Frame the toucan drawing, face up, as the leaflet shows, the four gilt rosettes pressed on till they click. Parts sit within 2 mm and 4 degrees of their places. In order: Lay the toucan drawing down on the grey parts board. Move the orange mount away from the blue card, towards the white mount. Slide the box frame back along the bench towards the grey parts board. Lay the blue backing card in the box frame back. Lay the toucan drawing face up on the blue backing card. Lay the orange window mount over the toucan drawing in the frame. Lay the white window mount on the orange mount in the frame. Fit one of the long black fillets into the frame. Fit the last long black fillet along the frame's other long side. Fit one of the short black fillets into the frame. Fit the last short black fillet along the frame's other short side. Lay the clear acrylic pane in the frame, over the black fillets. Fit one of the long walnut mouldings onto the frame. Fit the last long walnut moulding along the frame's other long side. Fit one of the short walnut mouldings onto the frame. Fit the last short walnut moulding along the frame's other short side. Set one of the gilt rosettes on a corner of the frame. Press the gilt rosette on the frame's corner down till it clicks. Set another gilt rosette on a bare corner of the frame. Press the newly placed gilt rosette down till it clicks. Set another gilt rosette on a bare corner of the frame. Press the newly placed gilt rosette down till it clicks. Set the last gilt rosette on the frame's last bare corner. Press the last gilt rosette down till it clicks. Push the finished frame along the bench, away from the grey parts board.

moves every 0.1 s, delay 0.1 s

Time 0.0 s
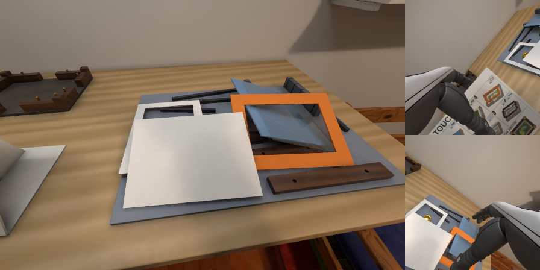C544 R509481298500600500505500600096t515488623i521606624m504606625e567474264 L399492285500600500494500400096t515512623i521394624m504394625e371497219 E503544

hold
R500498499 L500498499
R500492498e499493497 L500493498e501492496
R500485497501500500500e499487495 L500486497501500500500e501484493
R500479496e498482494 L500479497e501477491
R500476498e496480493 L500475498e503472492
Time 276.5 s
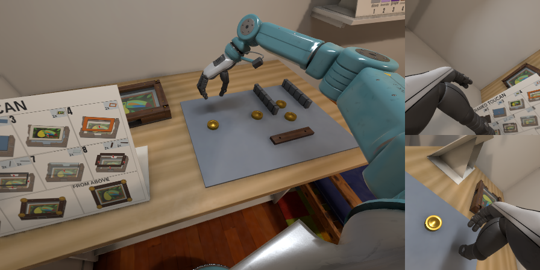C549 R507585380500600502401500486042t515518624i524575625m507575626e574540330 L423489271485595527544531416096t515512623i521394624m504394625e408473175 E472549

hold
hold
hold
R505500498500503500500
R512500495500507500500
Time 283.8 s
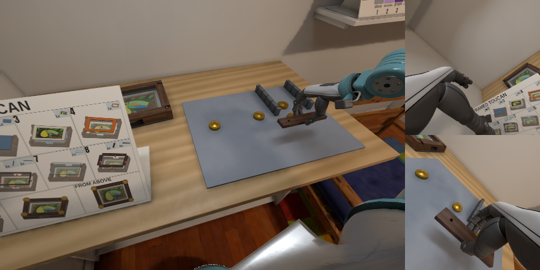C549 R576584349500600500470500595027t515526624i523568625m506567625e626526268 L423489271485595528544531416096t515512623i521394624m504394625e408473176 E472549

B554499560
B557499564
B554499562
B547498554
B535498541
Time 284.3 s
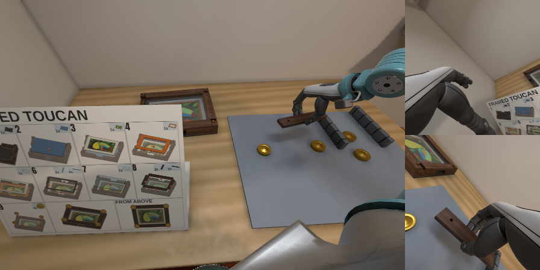C549 R576584348500600499470501595027t515526624i523568625m506567625e627525267 L423489271486595527544531416096t515512623i521394624m504394625e409473175 E472549

B520499523
R501499498501500500500
hold
hold
hold
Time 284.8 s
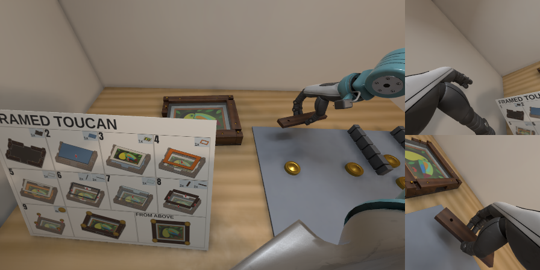C549 R576584348500600500470500595027t515526624i523568625m506567625e626525268 L423489271485595527544531416096t515512623i521394624m504394625e408473175 E472549

hold
hold
hold
R491500501500497500500
R481500503500494500500
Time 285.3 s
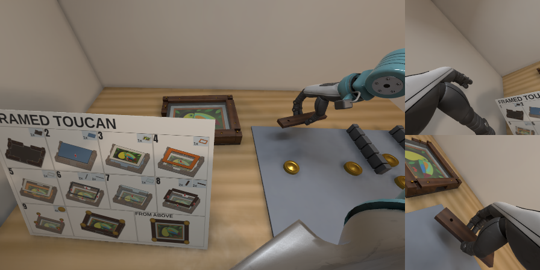C549 R576584348500600500470500595027t515526624i523568625m506567625e627525268 L423489271485595527544531416096t515512623i521394624m504394625e408473175 E472549

R466500506499489500500t499515497
R455500507499485501500
R449500508499484501500
R447500508499483501500
R447500509500483501500
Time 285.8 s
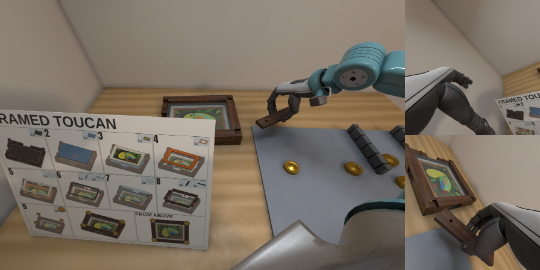C549 R552584352500600498445501584027t514525624i523567625m506567625e622530287 L423489271485595527544531416096t515512623i521394624m504394625e408473175 E472549

R447500509500483501500
R447500508499483501500
R447500508499483501500
R447500508500483501500t502515496
R447499509500483501500e463509538
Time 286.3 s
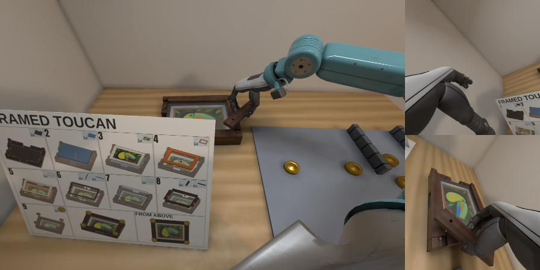C549 R526584356499600496424502565027t514525624i523567625m506567625e611536305 L423489271485595527544531416096t515512623i521394624m504394625e408473175 E472549

R447499509500483501500
R448500509500483500500
R448501508499483501500
R447500508499483501500
R447501508500483501500
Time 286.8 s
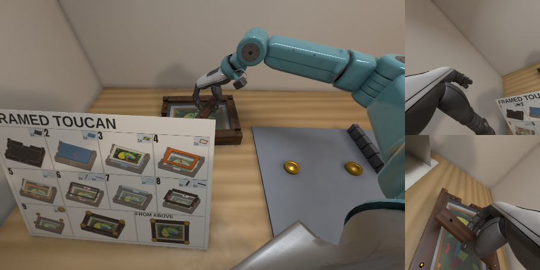C549 R495584361500600494406502535027t515525624i523568625m506567625e584541326 L423489271485595527544531416096t515512623i521394624m504394625e408473175 E472549

R448502508500483501500
R449506508500483501500
R450510508500484501500
R456513507500486501500e446504505
R464513506500488501500
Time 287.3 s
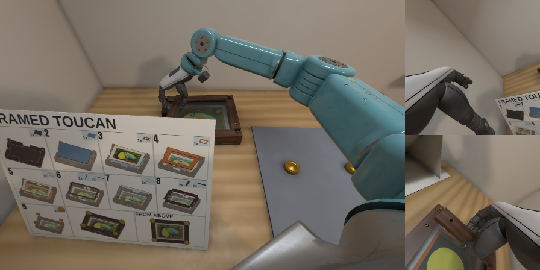C549 R469588365500600493400501506027t515525624i523568625m506567625e554545333 L423489271485595527544531416096t515512623i521394624m504394625e409473175 E472549

R475509505501491501500
R485507503500495500500
R493503502500498500500
hold
hold
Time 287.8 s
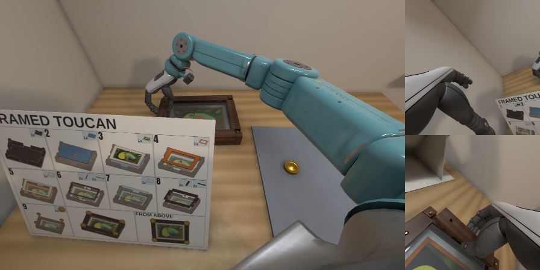C549 R461591366500600493400500496027t515525624i523568625m506567625e543546332 L423489271485595527544531416096t515512623i521394624m504394625e408473175 E472549

hold
R500500500
hold
R500500499
R501500499
R501500499
hold
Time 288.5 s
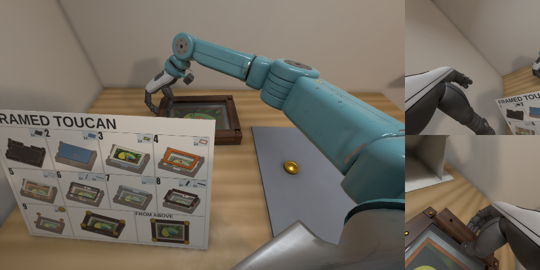C549 R462591366500600493400500497027t515525624i523568625m506567625e544546332 L423489271485595527544531416096t515512623i521394624m504394625e408473175 E472549

hold
hold
R499501500501499500500
R499503501
R499505501501499500500
R500505500
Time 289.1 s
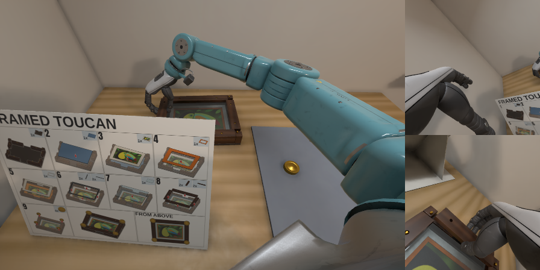C549 R461592366500600494400500496027t515525624i523568625m506567625e543547332 L423489271485595527544531416096t515512623i521394624m504394625e408473175 E472549

R500505500501499500500
R500504501502499500500
R500503501504500500500
R500503500504500500500
R500504499504500500500
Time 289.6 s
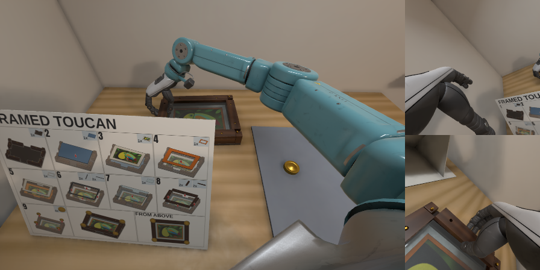C549 R461594366500600497400500495027t515525624i523568625m506567625e544547332 L423489271485595527544531416096t515512623i521394624m504394625e408473175 E472549

R500504499
R500505499
R500507500
R500505500
R500503500
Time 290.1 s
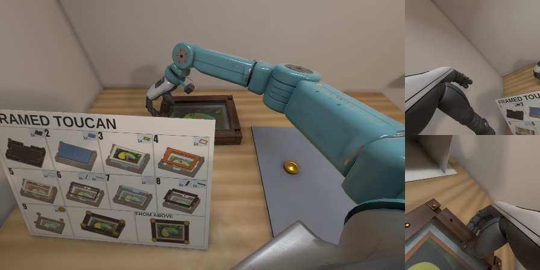C549 R461597366501600501400501495027t515525624i523567625m506567625e545548332 L423489271485595527544531416096t515512623i521394624m504394625e408473175 E472549

R500503500
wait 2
Rt500508498i500497499m500495498
Rt501500500i500499500m500499500
Rt500499500i500501500m500501500
Rt500499500i500502500m500502500
Rt500498500i500503500m500503500
Rt500498500i500503500m500503500
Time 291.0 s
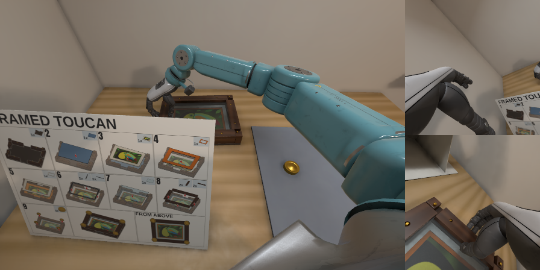C549 R461598366500600501400500495031t515523624i524569625m506569625e545549332 L423489271485595527544531416096t515512623i521394624m504394625e408473175 E472549

Rt500492500i500509501m500509500
Rt500491500i500510501m500510500
Ri500508500
hold
hold
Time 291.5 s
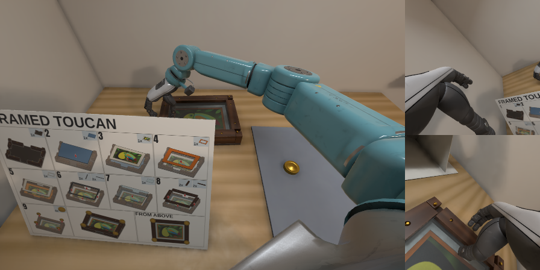C549 R461598366500600501400500495050t515514624i524580625m506579625e545549332 L423489271485595527544531416096t515512623i521394624m504394625e408473175 E472549

hold
R500498500
R501493499
R507488497
R514484493
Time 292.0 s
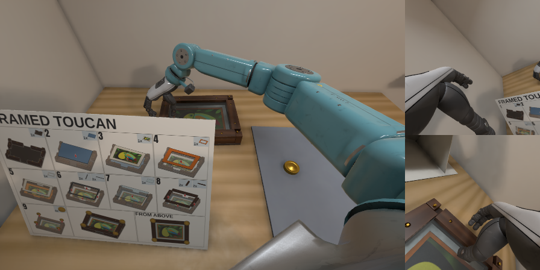C549 R462596366500600501400500495052t515513624i524580625m506580625e545549332 L423489271485595527544531416096t515512623i521394624m504394625e408473175 E472549

R524483488
R535486483500499500500e544493500
R543490480e551493496
R547492478499498500500
R548493477
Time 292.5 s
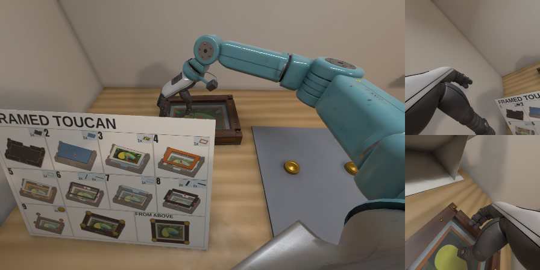C549 R478588358500600502400500494052t515513624i524580625m506580625e564545332 L423489271486595527544531416096t515512623i521394624m504394625e408473175 E472549

R548495477
R548497477499499500500
R548498477499498500500
R548500477
R548500477499498499500
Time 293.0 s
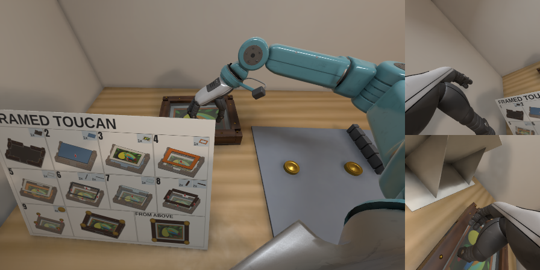C549 R506586344499600501400500491052t515513624i524580625m506580625e595542320 L423489271486595527544531416096t515512623i521394624m504394625e408473175 E472549

R548501477
R548501477499499500500
R548502477499499500500
R548504477499498500500
R547508477
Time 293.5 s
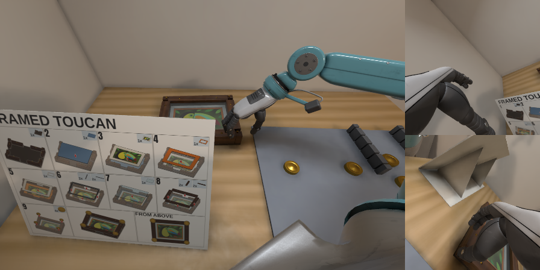C549 R529587333500600501401500489052t515513624i524580625m506580625e612536304 L423489271486595527544531416096t515512623i521394624m504394625e408473175 E472549

R546512478e523483457
R546515479499499499500e518484459
R545516479500498500500e514484459
R543517479e510485462
R537514482499499499500
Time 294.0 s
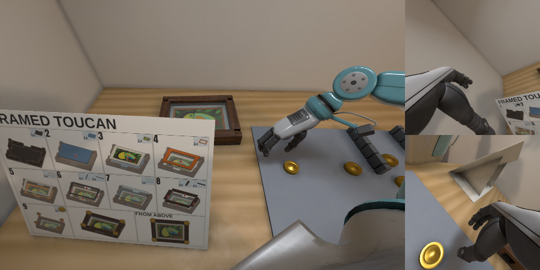C549 R555595321499600501401499487052t515513624i524580625m506580625e625525277 L423489271486595527544531416096t515512623i521394624m504394625e408473175 E472549

R528510487499499499500
R519507491
R510504495
R504502498
hold
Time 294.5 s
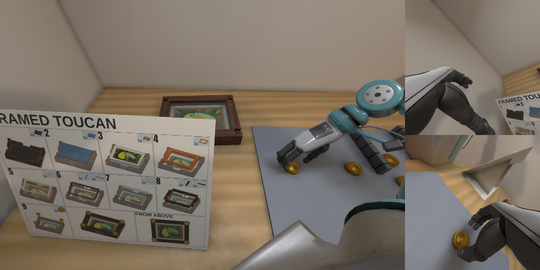C549 R564598316500600500401500486052t515513624i524580625m506580625e626522270 L423489271485595527544531416096t515512623i521394624m504394625e408473175 E472549

hold
hold
R500505501
R500511501
R501514500
R501513500
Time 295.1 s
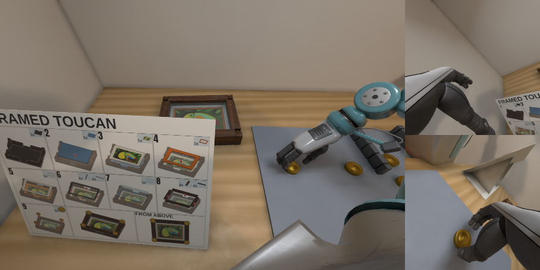C549 R565601316500600500401500486052t515513624i524580625m506580625e626523272 L423489271485595527544531416096t515512623i521394624m504394625e408473175 E472549

R500508500
hold
hold
hold
Rt500506500i500495500m500495500
hold
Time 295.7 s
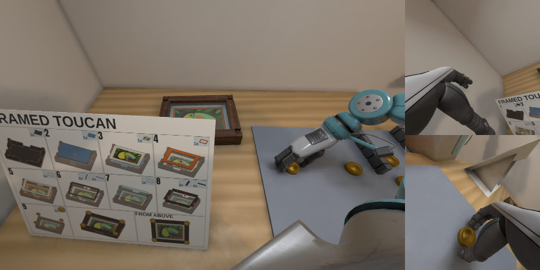C549 R565604316500600500401500486052t515513624i524580625m506580625e626523273 L423489271485595527544531416096t515512623i521394624m504394625e408473175 E472549

Rt500506500m500495500
Rt500505500i500496500m500495500
Rt500504500i500496500m500495500
Rt500499500i500496500m500495500
Rt500502499i500499500m500499499
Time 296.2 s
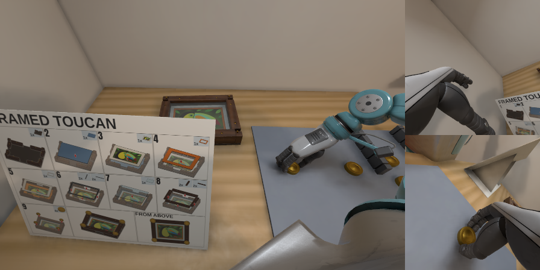C549 R565604316500600500401500486039t515520625i524574625m506573626e626523272 L423489271485595527544531416096t515512623i521394624m504394625e408473175 E472549

Rt501509499i500498500m500497499
Rt501516497i500497499m500495498
Rt501516497i499495499m500494498
R499497500t501515497i499493499m500492498
R498493501
R493486505500502500500
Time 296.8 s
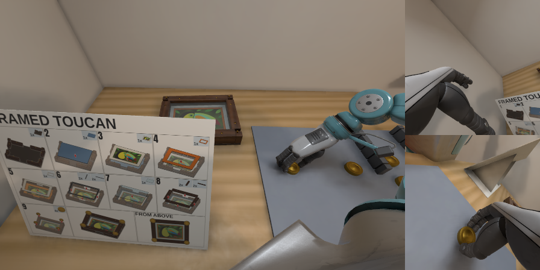C549 R565603316500600500401500486036t515522624i524573625m506573625e626523272 L423489271485595527544531416096t515512623i521394624m504394625e408473175 E472549

R486478510500505500500
R477474517500507500500
R468474523500510500500
R462475526500511500500
R461475527500512501500
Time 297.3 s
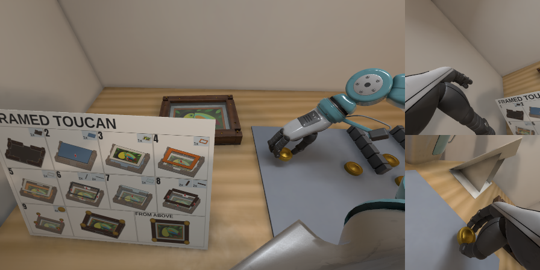C549 R555592323501600500400501496036t515522624i524573625m507572625e625524277 L423489271485595527544531416096t515512623i521394624m504394625e408473175 E472549

R461476528500513501500
R460478529500513501500
R458482530500513500500
R457487530500513500500
R457492531501513500500
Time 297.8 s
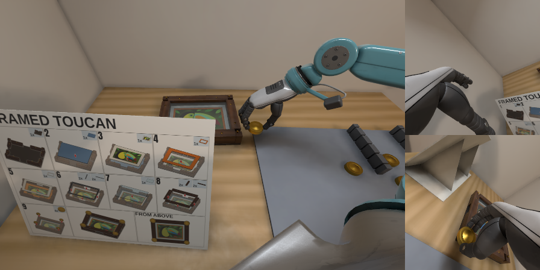C549 R532580340501600499402501521036t515522624i524573625m507572625e614534301 L423489271485595527544531416096t515512623i521394624m504394625e408473175 E472549

R457497531501512501500e465516540
R456499531501512501500
R455500532501512500500
R455501532500513500500
R456502532500513500500
